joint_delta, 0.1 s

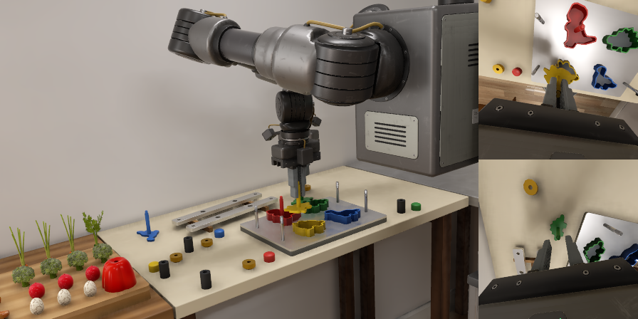R joints 100 -3 -128 70 -56 23 51, 594 -53 936, 0 0 -100, -91 -42 0, 28. L joints 102 15 -114 130 -67 -4 21, 379 127 963, 1 1 -100, -2 -100 -1, 9. Torso joints 790. Base. Camera -558 850 1347, 83 -50 -24, -53 -84 -8

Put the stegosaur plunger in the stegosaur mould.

R498499499499501499500500 L468468479480517462306497 T502 B500500500
